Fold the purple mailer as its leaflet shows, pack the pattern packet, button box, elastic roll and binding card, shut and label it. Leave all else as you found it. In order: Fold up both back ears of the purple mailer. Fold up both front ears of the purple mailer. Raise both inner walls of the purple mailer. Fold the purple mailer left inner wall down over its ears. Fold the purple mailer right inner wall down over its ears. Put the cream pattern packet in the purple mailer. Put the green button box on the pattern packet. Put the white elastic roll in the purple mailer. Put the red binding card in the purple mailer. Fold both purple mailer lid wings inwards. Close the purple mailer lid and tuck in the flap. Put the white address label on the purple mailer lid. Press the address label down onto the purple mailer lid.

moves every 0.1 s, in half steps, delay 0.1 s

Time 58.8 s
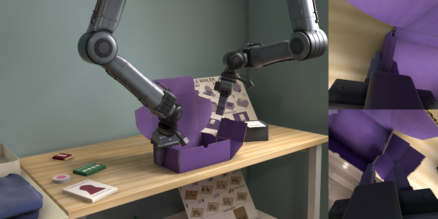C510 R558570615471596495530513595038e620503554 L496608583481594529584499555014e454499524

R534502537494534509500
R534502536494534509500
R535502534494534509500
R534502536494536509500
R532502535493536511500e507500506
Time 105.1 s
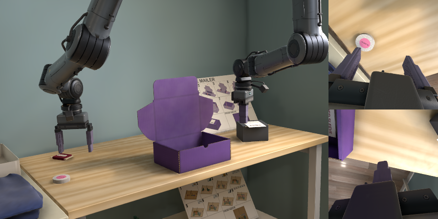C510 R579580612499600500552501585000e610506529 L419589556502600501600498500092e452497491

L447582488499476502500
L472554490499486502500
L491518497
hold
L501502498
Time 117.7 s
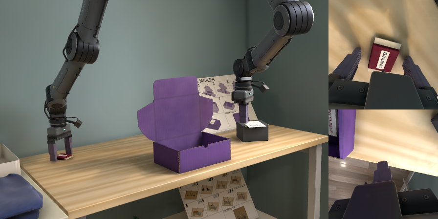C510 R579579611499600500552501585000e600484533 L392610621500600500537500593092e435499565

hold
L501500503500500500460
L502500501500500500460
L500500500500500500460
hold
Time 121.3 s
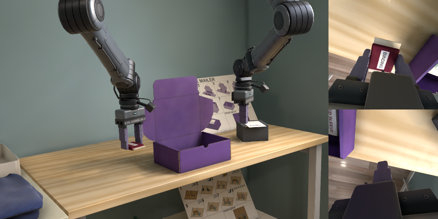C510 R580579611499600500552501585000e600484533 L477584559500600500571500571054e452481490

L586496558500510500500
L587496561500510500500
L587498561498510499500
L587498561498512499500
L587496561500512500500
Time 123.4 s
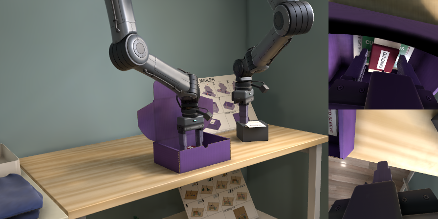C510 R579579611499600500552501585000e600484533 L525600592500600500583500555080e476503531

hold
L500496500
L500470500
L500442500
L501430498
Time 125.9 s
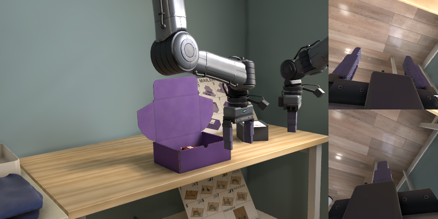C510 R614579566499600499543501590000e640484492 L562583542500600500577500563092e509504479

B491497502
hold
hold
hold
hold
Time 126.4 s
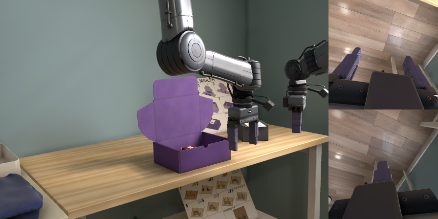C510 R615579564499600500543501591000e644484489 L564583539500600500577500564092e513504474

hold
R480488519500490500540 L475488511500516500460
R459476536500478500540 L451476519500532500460
R448472546500474500540 L437474526500538500460
R454474543500474500540 L443474522500538500460
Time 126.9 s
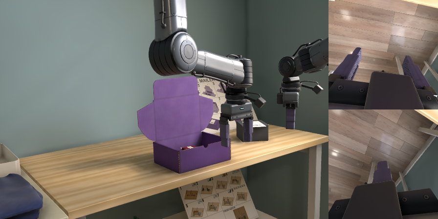C510 R610576569499600500533501594003e645486492 L557580542500600500586500551083e508505474

R454474543500474500534 L446474521500538500468
R452474542500474500500 L443474522500538500500
R451474544500476500500 L443474522500536500500
R452474542500476500500 L444474520500536500500
R452472542500474500500 L443472522500538500500
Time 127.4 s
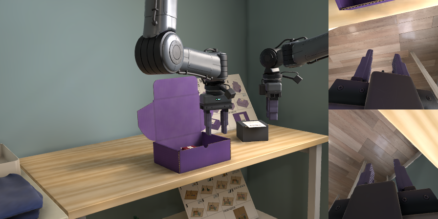C510 R597569581499600500509501600044e641495503 L542572548500600500598500517044e500504471

R452472542500474500500 L443472522500538500500
R452474542500476500500 L443474522500536500500
R454474543500476500500 L445474523500536500500
R454474543500474500500 L445474523500538500500
R451472544500474500500 L445472523500538500500
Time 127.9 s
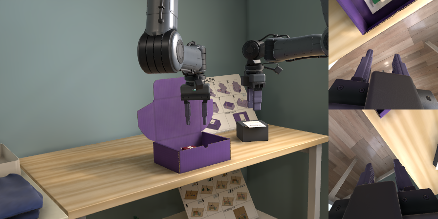C510 R584561592500600499485500599044e630501515 L526565554501600500598499481044e501503468

R451472544500476500500 L444474520499536502500
R452474542500476500500 L443474522502536501500
R454474543500474500500 L443474524500538500500
R454474543503474499500 L445472523500538500500
R452474546503476499500 L444472525502536501500
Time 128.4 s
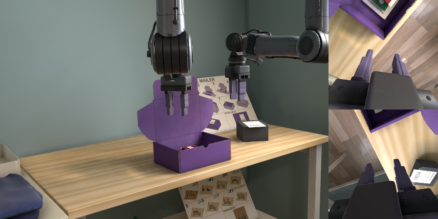C510 R569553606500600500459500591044e615505530 L509557561501600500583499445044e508504470

R451478548500478500500 L443474522499538502500
R451482552500482500500 L439474527499538502500
R455486554500488500500 L438474535500536500500
R456494557500492500500 L434480551500530500500
R457500559 L429488568500524500500
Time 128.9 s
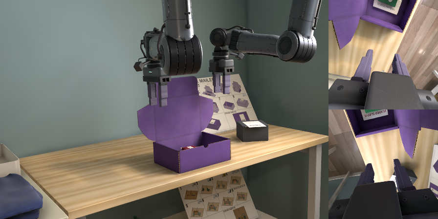C510 R558549618500600500446500584044e606505543 L494550568501600500562500422044e512505479

R459502560 L432496581500514500500
R463502556 L441502581
R478502534 L466502550
L490500517
hold
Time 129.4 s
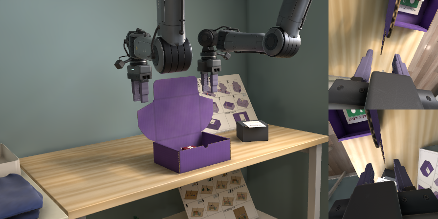C510 R549549631500600500445500584044e600501560 L480550586501600500555499416044e508505500

hold
L498500499
hold
R502514501 L501514498
R501536503 L502536501
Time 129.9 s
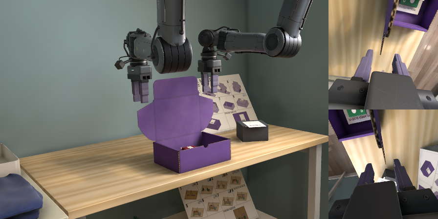C510 R549550631500600500445500584044e600501559 L480550586500600500555500417044e507505500

R500552500 L502552501
R500556500 L500556500
R502544501 L500544500
R500520500
hold
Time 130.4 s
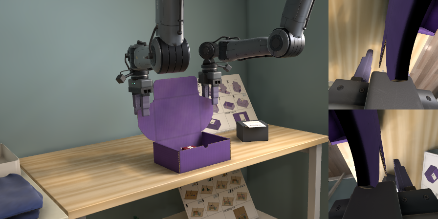C510 R549562631500600500445500584044e605502563 L480562586501600500555499417044e506505499

hold
L500500500
R501500498500500500460 L500500500500502500460
R500500500500500500460 L500500500500502500460
R500500500500500500460 L500500500500500500460
R500500500500500500461
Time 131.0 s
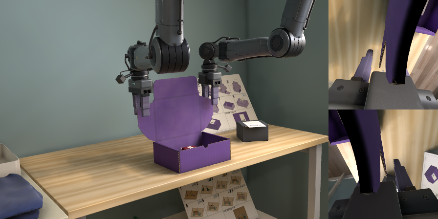C510 R549562631500600500445500584039e605502563 L480562586500600500554500416044e506505499

L500500500500500500467
hold
hold
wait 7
R499500502
hold
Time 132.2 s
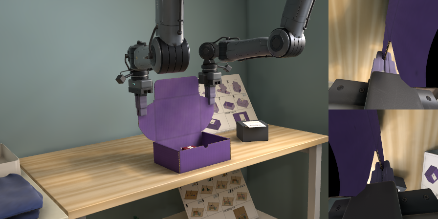C510 R549562631500600500445500584006e605502563 L480562586500600500555500416006e506505499

hold
hold
R503500493500516500500 L504500495500484500500
R507500485500532500500 L510500489500468500500
R507502479500536500500 L514500484500462500500
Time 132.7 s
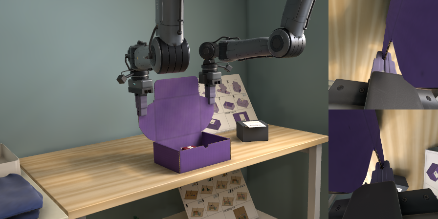C510 R550562631500600500452500588002e605502562 L481562585500600500561500421006e506505499

R505504480500538500500 L516500485500462500500
R505504480500538500500 L516500490500462500500
R502504481500538500500 L518500491500462500500
R500504480500538500500 L519500491500462500500
R498504479500540500500 L519500491500462500500
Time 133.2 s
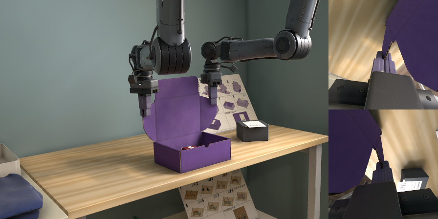C510 R551562625500600500489500599002e608504556 L485562581500600500587500451006e507506493

R498504479499538502500 L520500494500462500500
R497504479499538502500 L520502496500462500500
R494504480500538500500 L521502497498462499500
R493504481500538500500 L523502498498462499500
R493504481499538502500 L522500499501462498500
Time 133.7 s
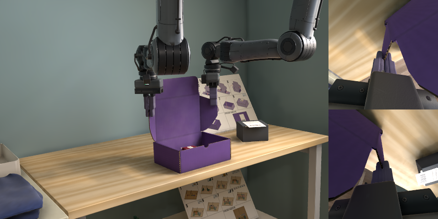C510 R551562621500600500522500598002e610504552 L489562580500600500598500482006e506506491

R491504481499538502500 L522500499501462498500
R491504482500538500500 L522500501500462500500
R488502483500538500500 L521500503500464500500
R488504483500538500500 L521500503500464500500
R488504483499538502500 L522500504500462500500
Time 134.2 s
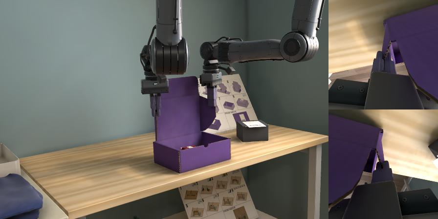C510 R549562616500600500555500583002e611505550 L494562580500600500598500517006e506506491

R488504483501538503500 L522502506502462501500
R487504485503538503500 L522502506504462502500
R487504485503536503500 L520502505504464502500
R487506485505536504500 L520504505506466501500
R496512480511526510500 L520510496515474507500
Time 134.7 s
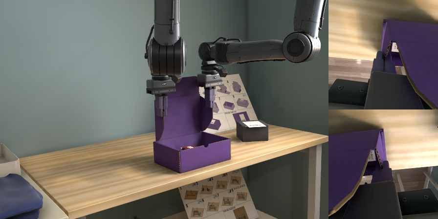C510 R546562612499600502581500559002e612505549 L499563581498600502586500550006e504506491

R507520475521514516500 L521518483523486513500
R513526471527506519500 L523524475529494518500e496496437
R515528472528502520500 L521526474530498521500e498494433
R516530474530500521500e567494451 L518528475530500521500e499492436
R516532474531500519500e562490456 L517530477532500521500e501490441
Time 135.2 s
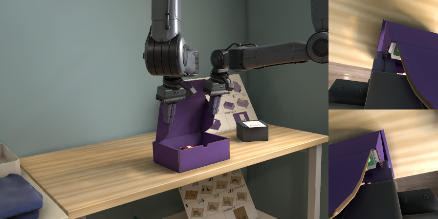C510 R549568605481594529586502550002e631505536 L504569575481594528581498559005e503505475

R514534475529498518500e554488465 L516532479532500521500e502490448
R512536479529498518500 L514534480533500520500
R510536483530500521500 L511538481531500519500
R510536483530500521500 L510538483530500521500
R509538486530500521500 L509538485532500521500
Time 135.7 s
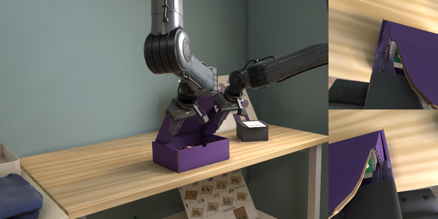C510 R552577600466578552586503551002e641502529 L507577571466579552581497558002e505503466

R508536488527500519500 L510536487529500518500
R506522492517500510500 L506522492519500511500
hold
hold
hold
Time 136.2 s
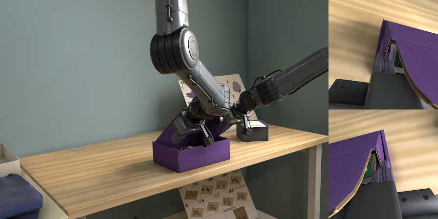C510 R553583598458564564585504552002e643501525 L509583569458565564581496558002e508503466

R500500500500500500528 L500500500502502501520
R501498498 L501500498
L503498497
R506492492 L506492492
R523468469500498500500 L519470469501500498500
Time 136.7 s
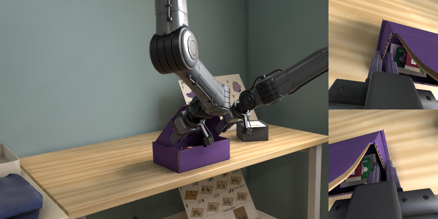C510 R553582598458564564585504552023e643501525 L509582568458564564582496557019e508503465

R540444448503494499500 L524452443500500496500
R542446456507482494500 L503466435496504485500e450472433
R533456482510472492500 L467488447495508473500
R524462500513466491500 L447500467494510466500
R527466499513464491500 L450506479492510465500
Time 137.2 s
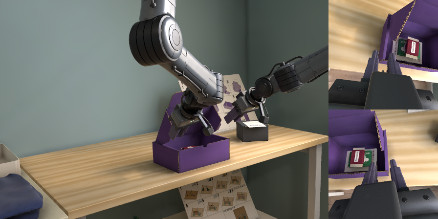C510 R562570589451563561576497565030e659494523 L508575555471572564583485554022e498497451

R530468496515466491500 L454510509494510466500
R529468498515466491500 L455512536494510466500
R527468499513466491500 L452514551492512465500
R526468501513466491500 L454514552492512465500
R520468500513464491500 L464516549492510465500
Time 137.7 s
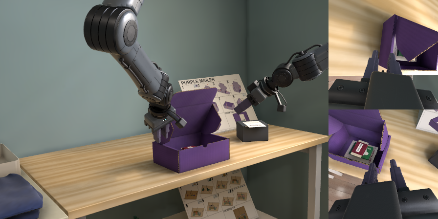C510 R570561589438561550550481585030e677484534 L496578561501580560580463548022e475490451

R511468501513464491500 L481522546490510465500
R498470504513466491500 L511530543492510465500
R487470505513466491500 L532534535493510468500
R480470506513466491500 L529524518495506478500
R472472509513466491500 L510506507
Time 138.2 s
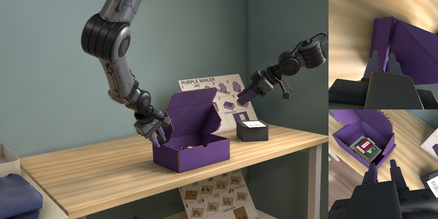C510 R570551590429561534514465592030e686474551 L497586572532579552569443545022e470494469

R465472508513466491500
R467472509513466491500
R467470509513464491500
R470470508513464491500
R470470508513466491500
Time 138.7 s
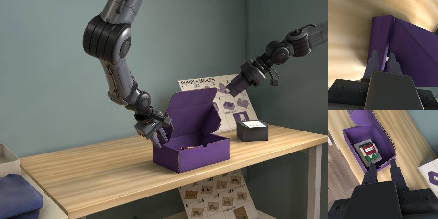C510 R561543592426565518480453586030e683473564 L497586572532579552568442545022e470494470

R469472510514466489500
R467472509513466491500
R472472509510468492500
R484484506507480494500
R495496502
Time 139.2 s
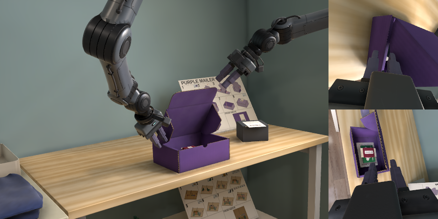C510 R554536594428569506455447572030e678474573 L497586572532579552568442545022e470494470

hold
hold
hold
hold
R480518504500498500500 L504502506500500500478
R462536507 L508504512
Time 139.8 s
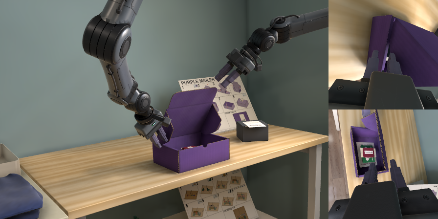C510 R552538595428569505453447571030e675476575 L498586573532579552568442545022e470495470

R454540505 L508508512
R463534505 L508516506
R479520502 L505520503
R493506501 L502518501
L500516500
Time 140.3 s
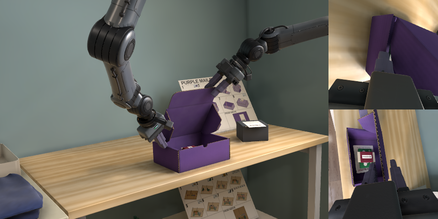C510 R544545595428569504453447571030e667483574 L499589574532579552568442545000e472496472

L500516500
hold
hold
hold
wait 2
R504500502
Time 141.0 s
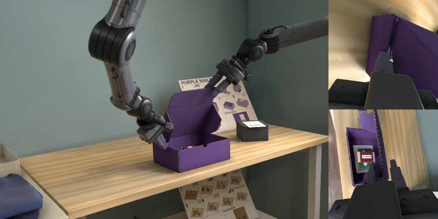C510 R544545595428569504453447571030e667484574 L499590574534578553568441544000e472496473

hold
hold
hold
R501498498502500501470
hold
hold
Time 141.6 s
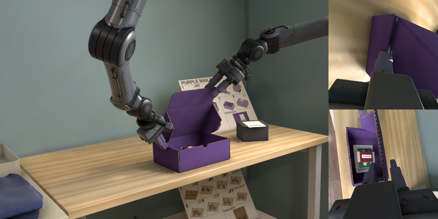C510 R544545595428569505453446570030e667483574 L499590574534578553568441544000e472496473

hold
hold
hold
hold
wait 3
R501504498512500508500
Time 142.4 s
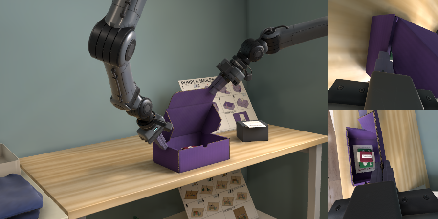C510 R544545595428569505453446570006e667483574 L499590574534578553568441544000e472496473

R503506495526500516500
R507510490530500521500
R505510494530500521500
R504510495532500521500
R504510495532502521500
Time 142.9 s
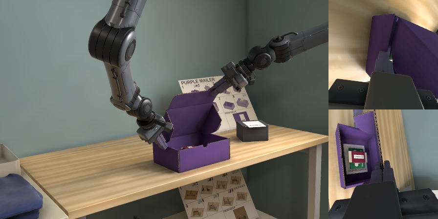C510 R545547594418554519463425555006e673484563 L499590574534578553568441544000e472496473

R502512496532502521500
R501512498532502521500
R501514498532502521500
R501514498532500521500
R501514498532500521500
